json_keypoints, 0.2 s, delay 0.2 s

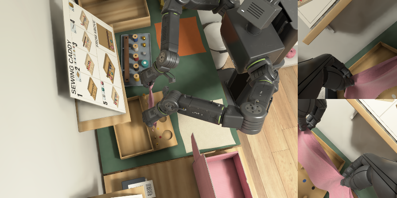R 563 58 217, -1 0 -100, 100 -3 -1, 0, tips 12 34 105, 17 45 105, 2 43 107, -10 38 102, -23 40 92. L 607 214 216, 0 0 -100, -100 3 0, 0, tips 14 -35 105, 17 -47 105, 4 -43 106, -11 -38 103, -23 -40 91. Base. Camera 674 594 1458, -7 -35 -93, -95 30 -4
{"right": {"points": [563.8, 58.3, 337.4, 553.0, 58.4, 217.5, 573.0, 57.7, 217.4], "thumb": [12.2, 33.7, 105.2], "index": [17.4, 45.4, 105.3], "middle": [2.2, 42.8, 106.7], "ring": [-10.4, 38.5, 102.4], "little": [-22.9, 39.9, 91.9]}, "left": {"points": [606.4, 214.1, 336.2, 596.6, 214.3, 216.2, 616.5, 213.6, 216.3], "thumb": [13.7, -35.0, 105.0], "index": [17.4, -47.3, 105.5], "middle": [3.8, -43.5, 106.0], "ring": [-10.9, -38.4, 102.6], "little": [-22.9, -40.3, 91.3]}, "base": [0.0, 0.0, 0.000]}

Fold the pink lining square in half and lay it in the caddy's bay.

{"right": {"points": [575.0, 62.3, 336.4, 565.7, 62.1, 216.3, 585.7, 62.3, 216.4], "thumb": [13.5, 49.2, 99.7], "index": [16.9, 40.1, 103.4], "middle": [3.9, 35.7, 103.9], "ring": [-10.4, 38.4, 102.4], "little": [-22.8, 39.9, 91.9]}, "left": {"points": [609.8, 219.3, 334.8, 600.9, 219.3, 214.7, 620.9, 219.5, 214.9], "thumb": [13.9, -49.1, 99.6], "index": [16.8, -41.0, 102.8], "middle": [3.7, -39.2, 103.4], "ring": [-10.8, -38.6, 102.4], "little": [-22.9, -40.4, 91.3]}, "base": [-0.1, 0.0, 0.000]}
